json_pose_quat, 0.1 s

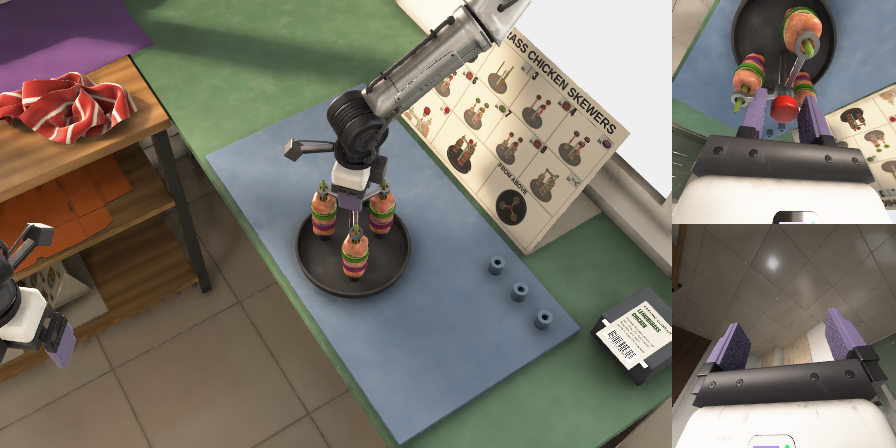R 598 19 395, 0 0 -100, 0 100 0, 94. L 185 373 201, 0 0 -100, -98 18 0, 40. Base. Camera 917 436 1219, -54 -7 -84, -13 99 0
{"right": {"position": [0.598, 0.019, 0.395], "rotation": [0.000, 0.000, -1.000, 0.000], "gripper": 0.094}, "left": {"position": [0.185, 0.373, 0.201], "rotation": [0.002, 0.640, -0.768, -0.001], "gripper": 0.040}, "base": [0.000, 0.000, 0.000]}

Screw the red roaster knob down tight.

{"right": {"position": [0.598, 0.020, 0.396]}, "left": {"rotation": [0.002, 0.638, -0.770, -0.001], "gripper": 0.025}}
